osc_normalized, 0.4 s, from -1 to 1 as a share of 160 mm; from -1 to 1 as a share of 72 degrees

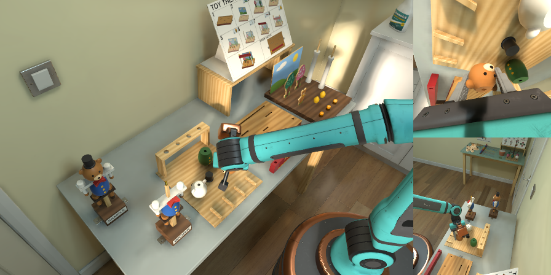R 518 255 62, 36 -34 -87, 69 73 0, 55. Camera 69 709 875, 54 -42 -73, -62 -79 0

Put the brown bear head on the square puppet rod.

[-0.065, 0.480, 0.557, -0.004, 0.001, 0.392, 0.18]
